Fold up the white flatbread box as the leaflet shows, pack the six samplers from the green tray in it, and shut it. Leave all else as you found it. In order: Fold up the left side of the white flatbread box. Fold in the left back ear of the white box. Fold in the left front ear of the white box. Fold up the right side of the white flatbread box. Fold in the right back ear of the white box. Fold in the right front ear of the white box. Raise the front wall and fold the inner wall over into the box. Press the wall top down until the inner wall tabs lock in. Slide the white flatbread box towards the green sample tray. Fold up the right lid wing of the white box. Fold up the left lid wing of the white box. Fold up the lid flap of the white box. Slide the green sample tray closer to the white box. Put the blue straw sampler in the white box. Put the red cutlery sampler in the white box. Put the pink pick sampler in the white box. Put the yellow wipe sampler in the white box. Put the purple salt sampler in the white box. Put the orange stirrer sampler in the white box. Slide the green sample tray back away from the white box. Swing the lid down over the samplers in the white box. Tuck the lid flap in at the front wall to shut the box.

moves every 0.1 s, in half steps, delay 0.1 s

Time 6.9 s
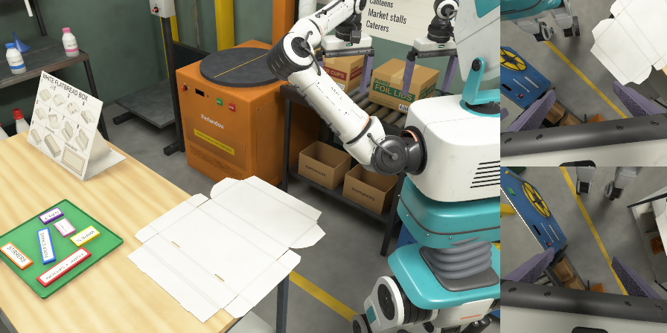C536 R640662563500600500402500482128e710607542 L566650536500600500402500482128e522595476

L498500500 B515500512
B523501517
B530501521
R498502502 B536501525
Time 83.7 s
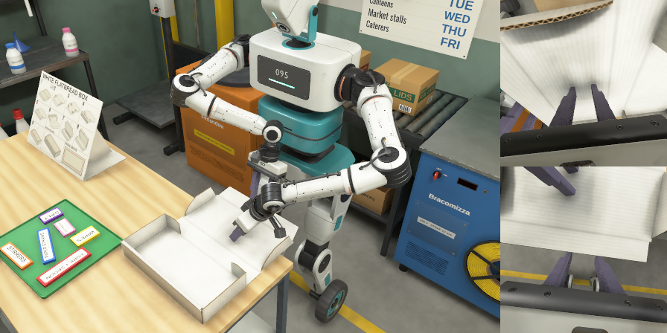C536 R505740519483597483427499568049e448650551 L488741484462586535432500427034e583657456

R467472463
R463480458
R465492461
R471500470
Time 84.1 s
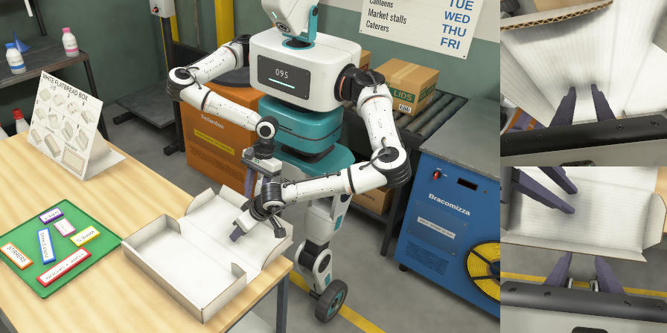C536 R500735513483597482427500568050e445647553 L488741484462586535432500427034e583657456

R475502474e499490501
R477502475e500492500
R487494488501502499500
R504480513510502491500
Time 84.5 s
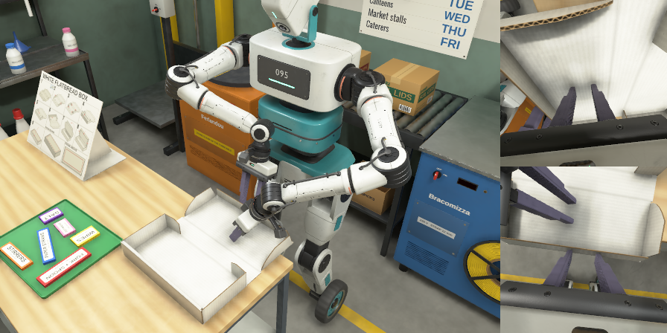C536 R497735510484597483427500568050e444646554 L488741484462586535432500427034e583657456

R507464532518502484500
R493454541522500480500
R468454548519500483500 L511524506
R443464556513500488500 L511508506
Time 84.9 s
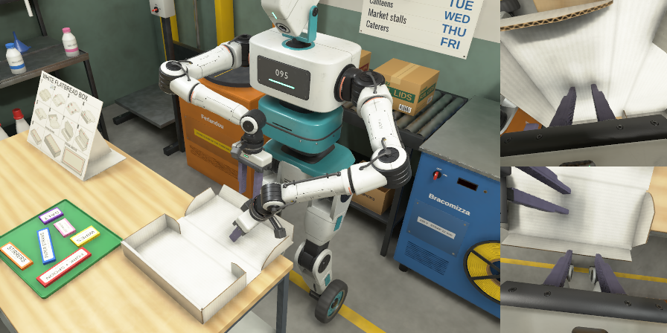C536 R495726518497600497427500568050e436643562 L488741484463586535432500427034e583657456

R423474564507500493500 L517480498495504491500
R411480566 L524446484485510489500
R407484567 L530426473475520487500e497436494
R406486568e454484616 L541430468471528483500
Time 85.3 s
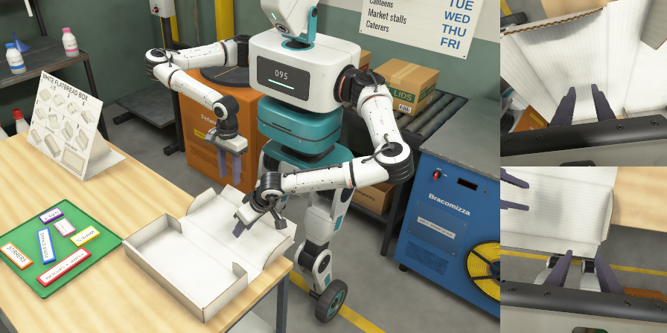C536 R479722531500600499427500568050e426641578 L492733482469590530428498431035e584653456

R404488567e465482620 L551444470471536486500
R404488567 L559462476475546490500
R426490553 L567480485481554493500
R466496525 L571492493486558496500
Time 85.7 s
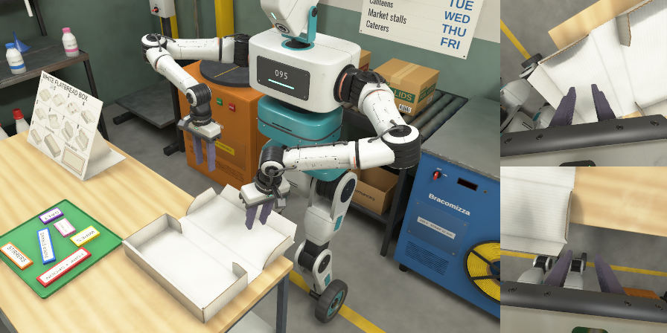C536 R457718546500600499427501568050e417638609 L505722477485597517408493461035e588641455

R493500504 L573498494489560497500
L574500493489560497500
L574500496487560498500e545490508
L574500496487560498500
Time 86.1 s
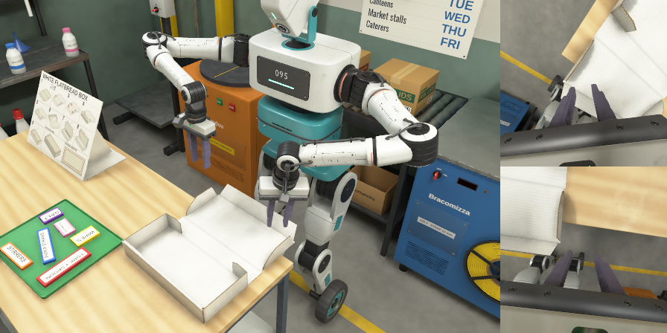C536 R456718547500600500427500568050e417638610 L522722475494599512401493507035e599640457

L573498494487560498500
L574500493489560497500
L573500494489560497500
L573498494487562498500
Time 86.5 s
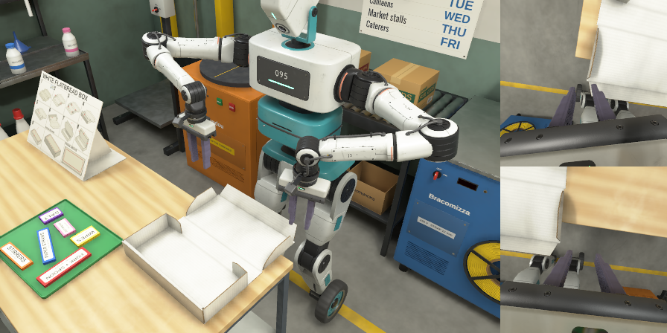C536 R456718547500600500427500568050e417638610 L538721474499600505414496551035e612640460

L555498496490548498500
L526500499496522498500
hold
hold
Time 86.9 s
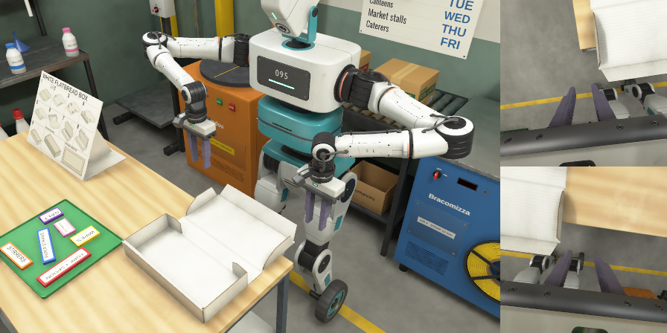C536 R456718547500600500427500568050e417638610 L545721474500600500427500569035e619641463

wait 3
L500500500
L501500501
hold
hold
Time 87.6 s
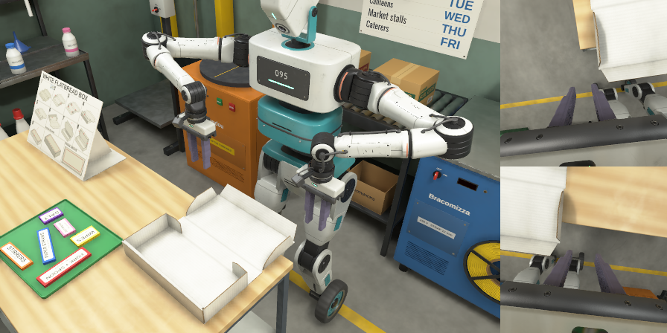C536 R456718547500600500427500568050e417638610 L545721474500600500427500569035e619641463

hold
B504500499
B516500498
B532500498
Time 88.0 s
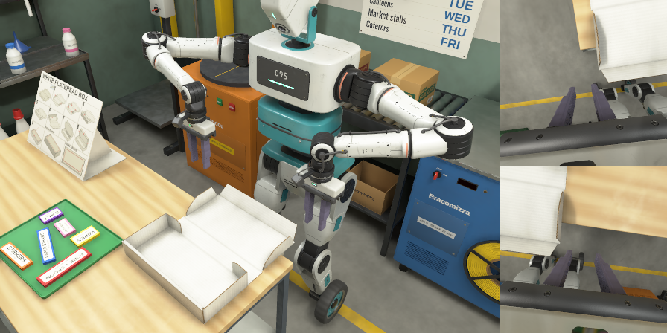C536 R455718546499600500427500569050e416638608 L544720472500600500427500569035e617641461

L496502496 B544500497
B550500496
B549500496
B540500497
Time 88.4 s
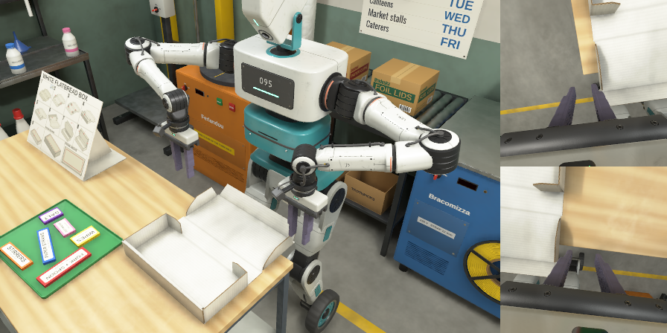C536 R440718531500600500428500569050e402638594 L528721456500600500428500569035e601641445

B526500498
hold
R503498503
hold
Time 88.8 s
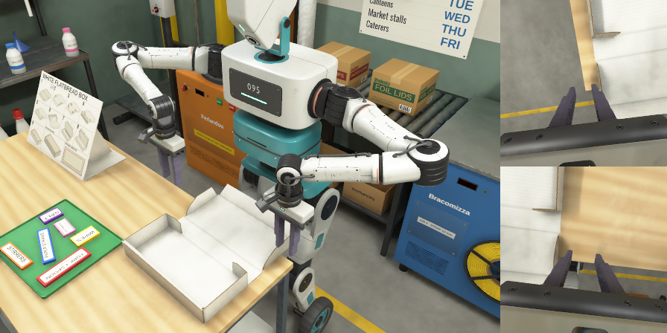C536 R435718526500600500428500570050e398638590 L523721451500600500428500570035e596641440

hold
hold
hold
hold
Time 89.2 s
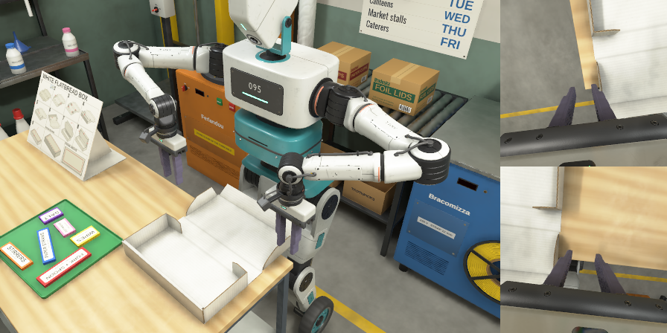C536 R436718526500600500428500570050e398638590 L523721452500600500428500570035e597641440

R485526495500510500500
R467550487500522500480
R444544481500538500500
R425522472500552500500
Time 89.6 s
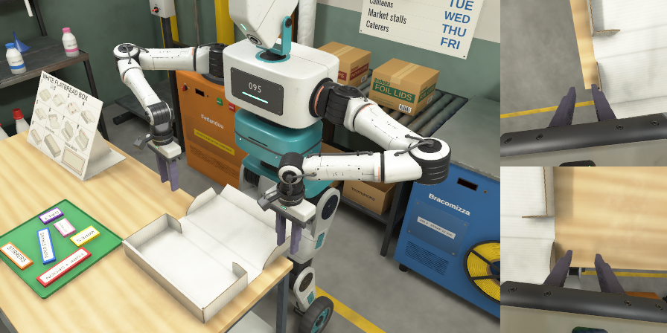C536 R431725525500600501437500578050e398641590 L523721452500600500428500570035e597641440

R413510468500558500500
R411508468499560501500
R409506467499560501500
R411506468499560501500e501500480
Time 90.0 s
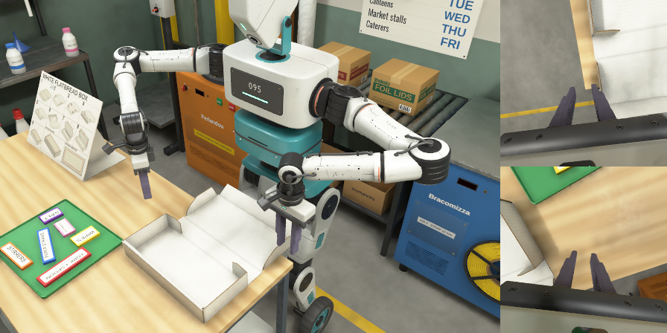C536 R409728517501600500482500598030e398644589 L523721452500600500428500570035e597641440

R411508468500560503500e502496476
R411508468500560503500
R411506465499560501500
R411506465499560501500
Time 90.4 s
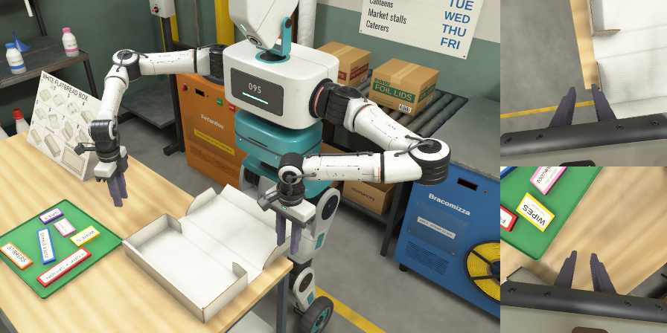C536 R389729509501600500528499596030e398644582 L523721452500600500428500570035e597641440

R411508468499560501500
R416506471500556503500
R448504482500534503500
hold
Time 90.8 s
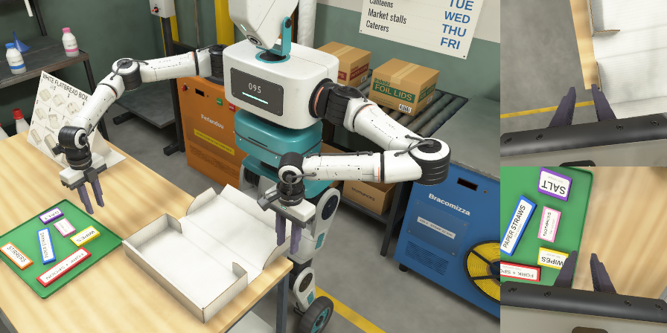C536 R373731504501600500562499578030e400647572 L523721452500600500428500570035e597641440

R499500499499502501500
hold
hold
hold
hold
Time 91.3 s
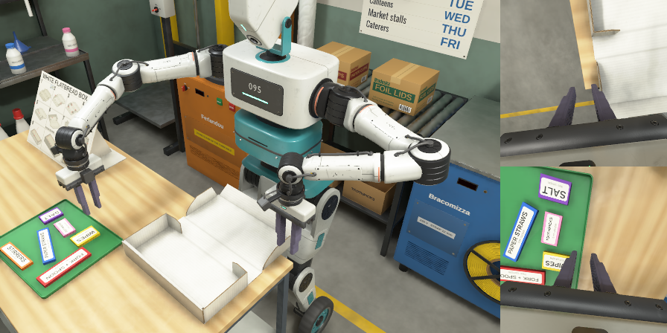C536 R373731504500600500563500578030e400647572 L523721452500600500428500570035e597641440

hold
R501498499
hold
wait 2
R488520505500498500500
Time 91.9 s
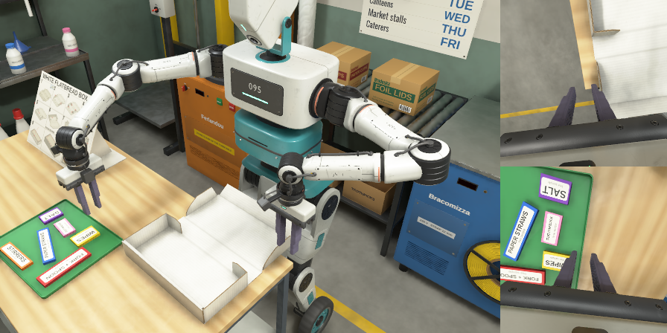C536 R373730504500600500563500578030e400647572 L523721452500600500428500570035e597641440

R476538509
R470546512
R471542507500500503470
R483532505
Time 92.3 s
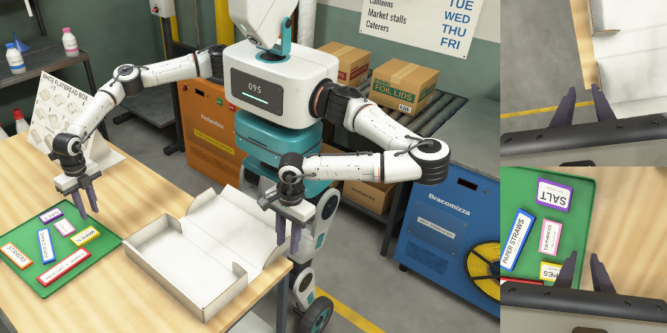C536 R367739506500600500562500578030e401652570 L523721452500600500428500570035e597641440

R496518501
R500506500500500500500
R503502503
R519500518
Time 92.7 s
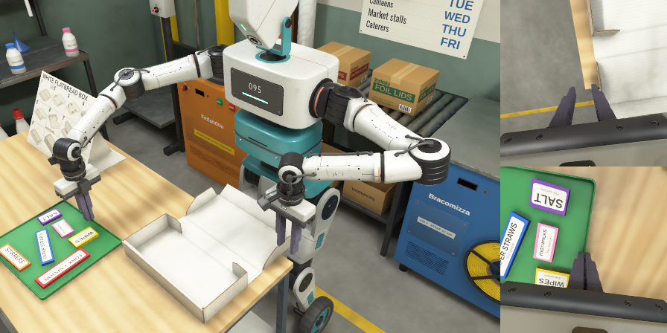C536 R367742506499600500562500578002e402653569 L523721452500600500428500570035e597641440

R537500534
R547500541
R548500543
R548500543
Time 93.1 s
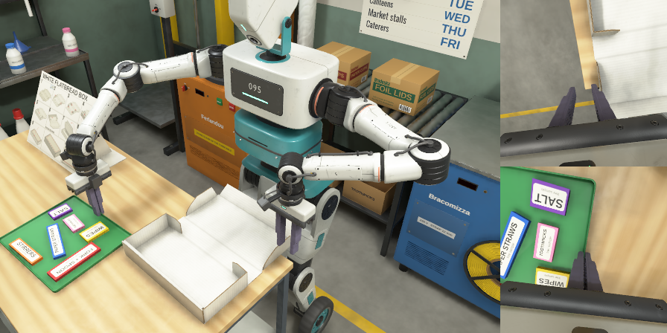C536 R376742514499600500562501578002e398651582 L523721452500600500428500570035e597641440

R547500541
R547500541
R547500541e498486542
R547500541e500488538
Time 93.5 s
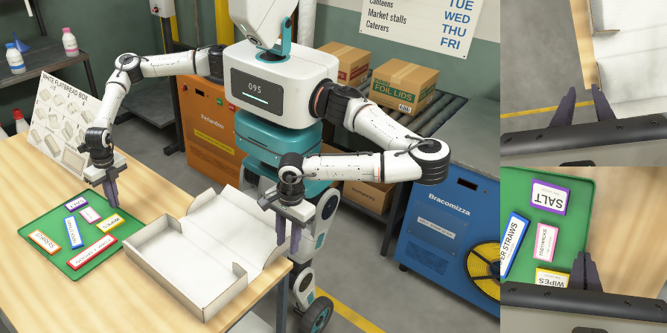C536 R386742523499600500562501578002e398648593 L523721452500600500428500570035e597641440

R548500540
R547500541
R547500541
R547500541
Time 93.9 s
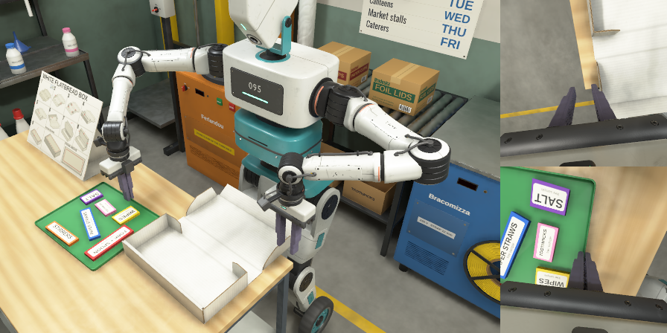C536 R396742532499600500562501578002e398648603 L523721452500600500428500570035e597641440

R544500539500500497521
R527500524
R511500506
hold
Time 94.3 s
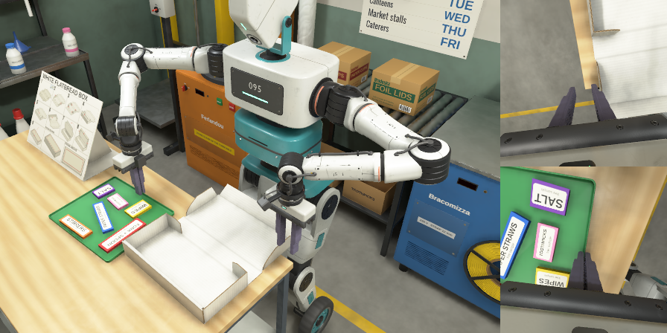C536 R402742538499600500562500578023e399648608 L523721452500600500428500570035e597641440

R500500500
hold
hold
hold
R500500500500500500476
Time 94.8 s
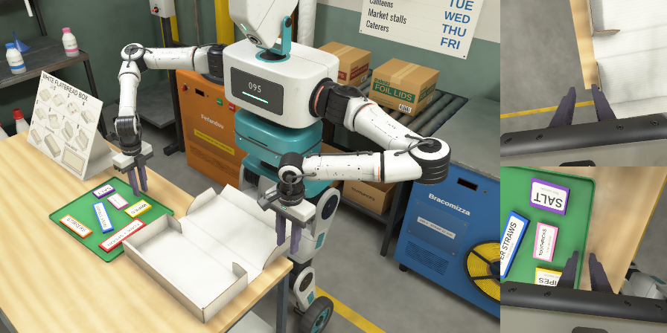C536 R402742538500600500562500578023e399648608 L523721452500600500428500570035e597641440

hold
hold
hold
hold
hold
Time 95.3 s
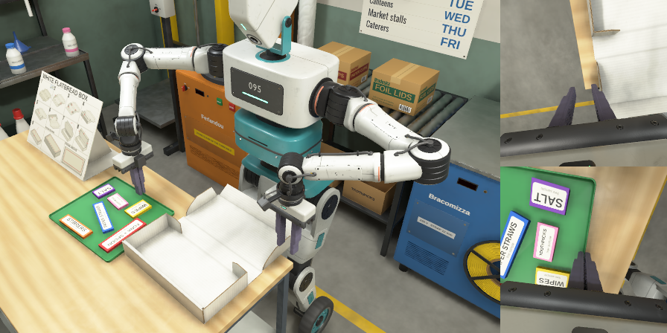C536 R402742538500600500562500578002e399648608 L523721452500600500428500570035e597641440

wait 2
R503500506
R508500514
R512500522
R510500523
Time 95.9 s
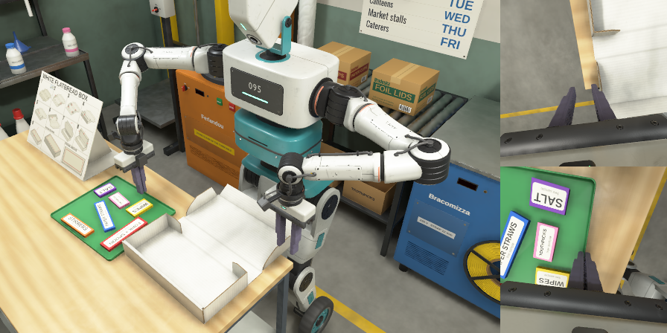C536 R404742540500600500562500578002e400648611 L523721452500600500428500570035e597641440

R510500523
R510500523
R509500519500500500521
hold
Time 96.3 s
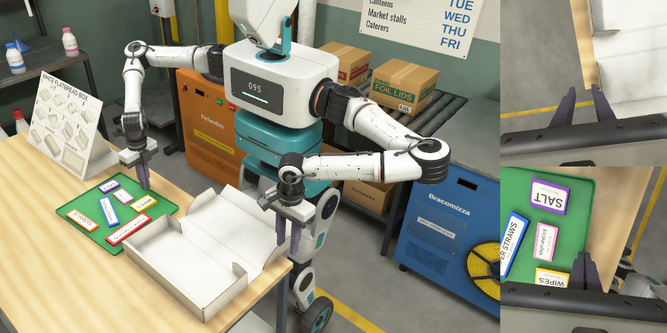C536 R406742545500600500562501578002e401648615 L523721452500600500428500570035e597641440

hold
hold
hold
hold
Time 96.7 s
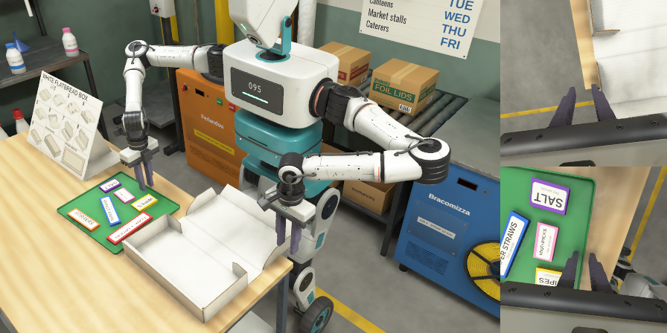C536 R406742545500600500562500578023e401648615 L523721452500600500428500570035e597641440

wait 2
R499460499 Le501508501
R496422496500502500527
R487422482500508500500
R472444464501514499500
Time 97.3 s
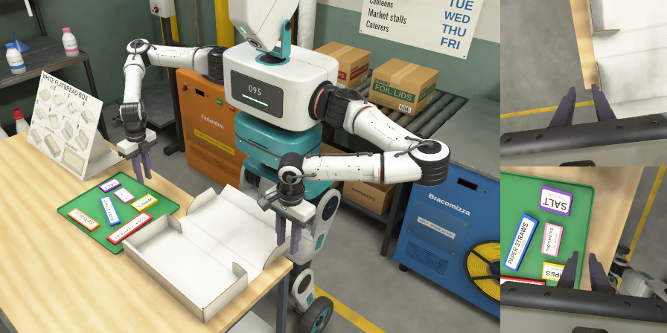C536 R405729543499600499564501576035e402646617 L523720452500600500428500570035e597642440

R456472443501520499500
R443492427501526501500e482488421
R439500420501530501500
R438500418500530500500
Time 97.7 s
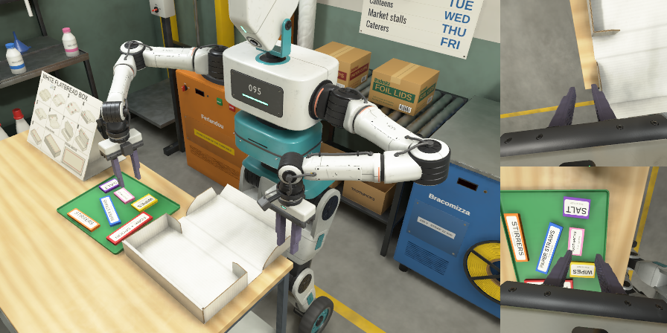C536 R393726529500600501578500563050e398644602 L523721452500600500428500570035e597641440

R438502421500530500500
R442500426499528501500
R465500453497516503500
hold
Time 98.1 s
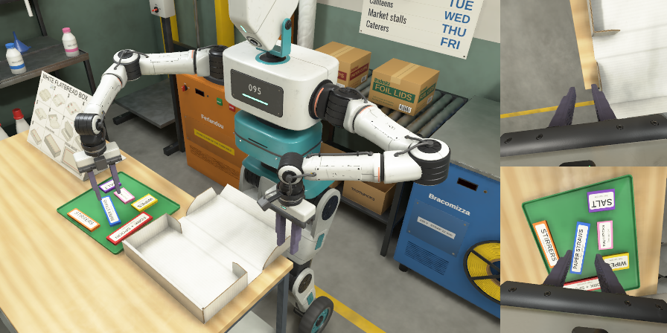C536 R382726514501600501588499548050e398645586 L523721452500600500428500570035e597641440

R497500500
hold
R497504500
R496528498
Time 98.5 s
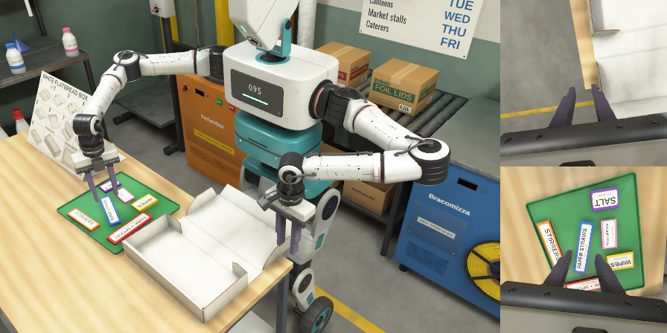C536 R382726514500600500588500548050e398645586 L523721452500600500428500570035e597641440

R494554497
R494564497
R493560498500500500474
R496542498
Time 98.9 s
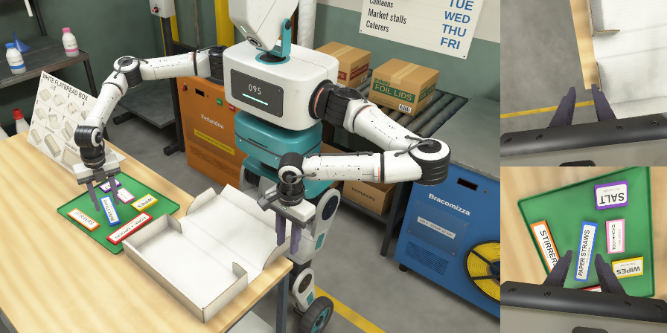C536 R381739513500600500588500548050e398651583 L523721452500600500428500570035e597641440

R499522499
R500508500
hold
hold
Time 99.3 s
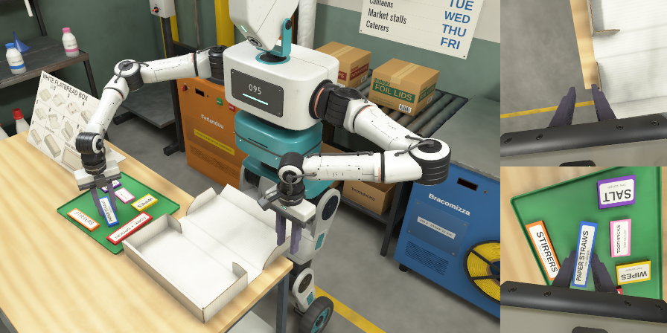C536 R380741513500600500588500548033e398652583 L523721452500600500428500570035e597641440

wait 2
R500462500
R500420500e497458514
R504402496
R515414489500498500500
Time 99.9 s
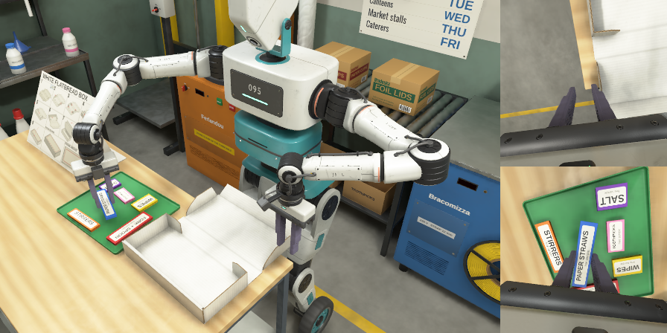C536 R381727513499600500588501548033e398645585 L523721452500600500428500570035e597641440

R534440466501494499500
R555464441501490499500
R571484424500488500500
R580496415500486500500
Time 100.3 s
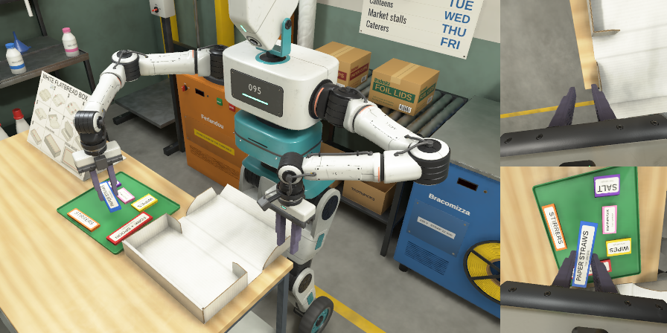C536 R392718501500600500584500554033e399642576 L523721452500600500428500570035e597641440

R585500413500484500500
R587502411500484500500
R584502411497484500500
R584500411497484500500
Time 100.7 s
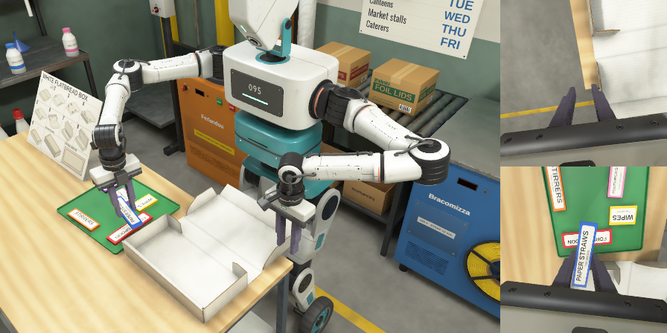C536 R410718482500600501577500563033e406643556 L523721452500600500428500570035e597641440

R583500413500484500500
R581504417500486500500
R566518430497488500500
R549534450497492500500
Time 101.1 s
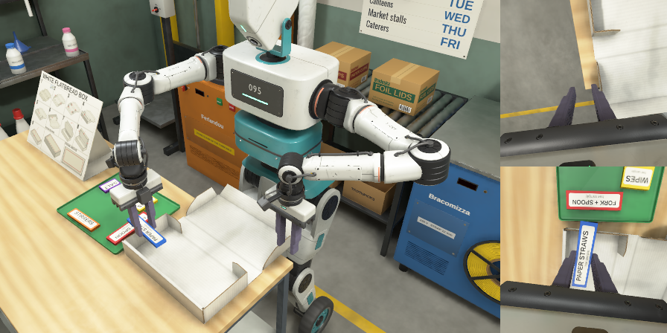C536 R428720464500600501570499571033e419645538 L523721452500600500428500570035e597641440

R524556473499496501500
R507572490499498501500
R501578499
R497576500499500499510
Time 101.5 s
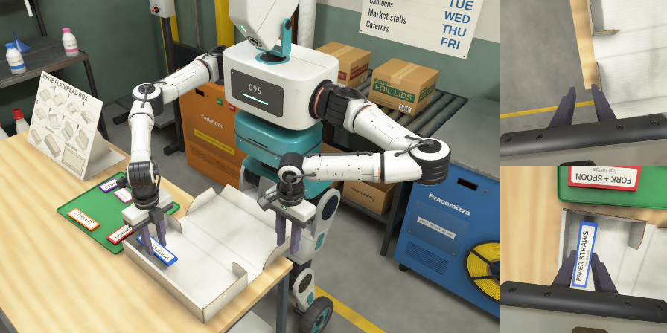C536 R431734461500600501569500573033e424653534 L523721452500600500428500570035e597641440

R500552500500500500509
R500524500499500501500
hold
hold
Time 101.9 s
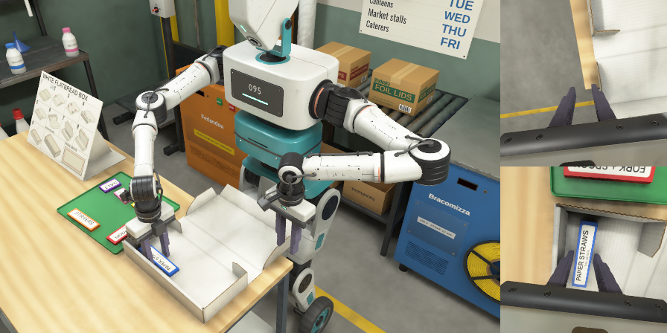C536 R431742461500600500569500573043e425657534 L523721452500600500428500570035e597641440

hold
hold
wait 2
R500458500
R500416500
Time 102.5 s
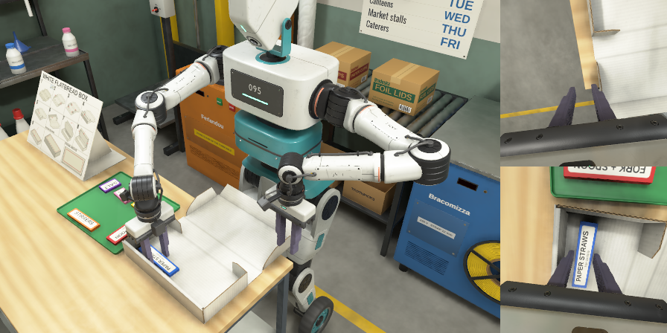C536 R431738461500600500569500573042e424655534 L523721452500600500428500570035e597641440

R499404501501496501500
R495418507501490501518e488446508
R485444519500476508500e479454519 Le500506500
R476470533499462514500e471468530
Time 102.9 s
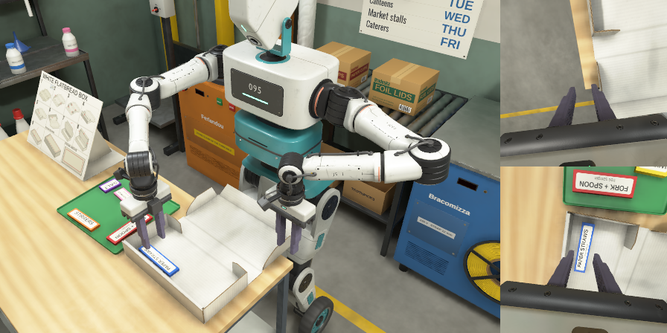C536 R429721463496600499561503579042e421643537 L523721452500600500428500570035e597641440

R470492544499450520500e463484540
R466502548499442523500e460486548
R464510550499440523500e461482552
R464508547499440523500e465482551
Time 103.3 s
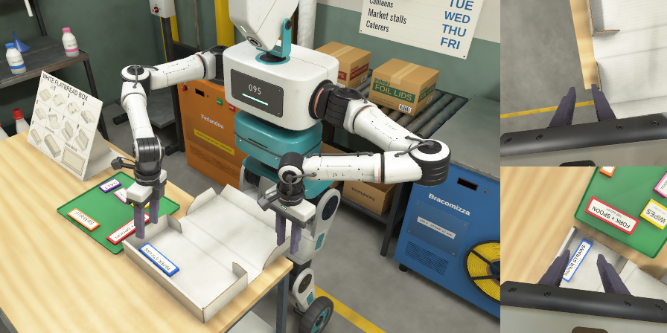C536 R423720471483598494528510595060e414641544 L523721452500600500428500570035e597642440

R467508547500440524500
R467508547500440524500
R467508547499440523500
R467508547499440523500
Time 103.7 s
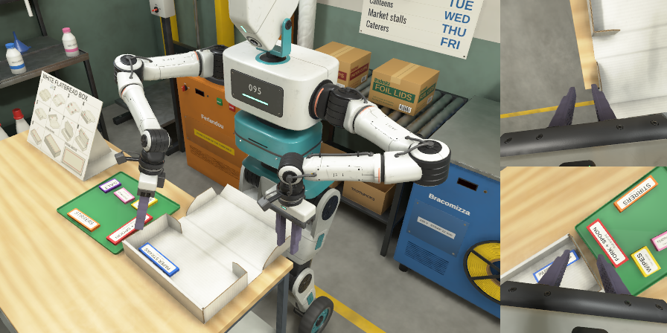C536 R415722483469593480474512596060e405637561 L523721452500600500428500570035e597642440

R469506545499440523500
R470506544499440523500
R470508544499440523500e481494586
R473508541499444523500e487494583
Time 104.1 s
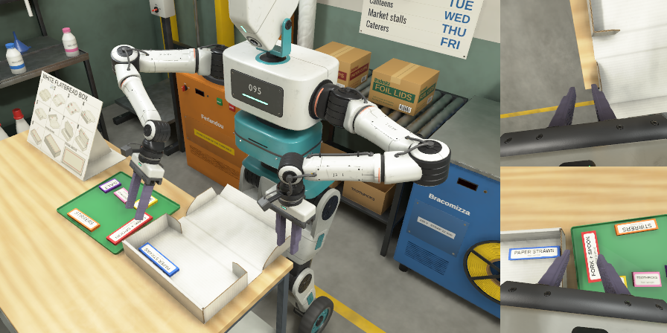C536 R408724493466587464432504574060e399636579 L523721452500600500428500570035e597642440

R485504525499466514500
R495500510
R500500500
R500502500501500499500
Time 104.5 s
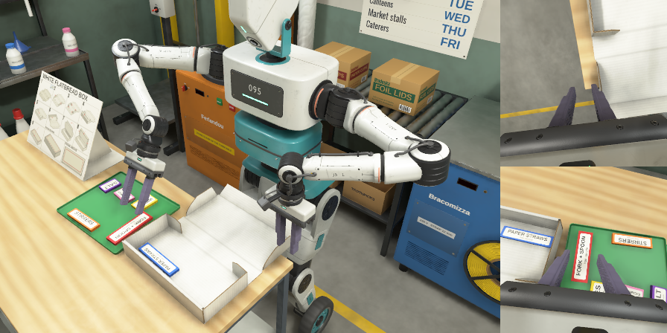C536 R406724496467585458422500562060e399636586 L523721452500600500428500570035e597642440

hold
hold
R499528499
R500556497
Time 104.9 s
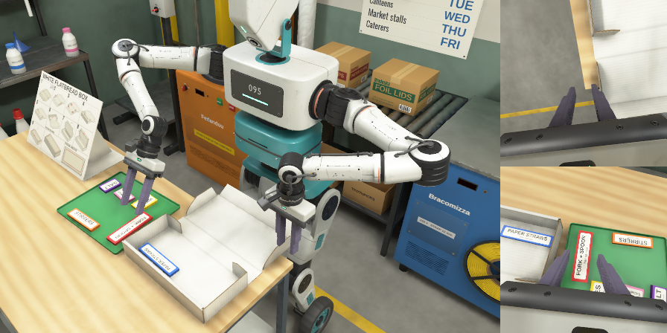C536 R406726496467585459422500562060e398637585 L523721452500600500428500570035e597642440

R501566499
R501560499499502501474e499532482
R501542501
R500522500
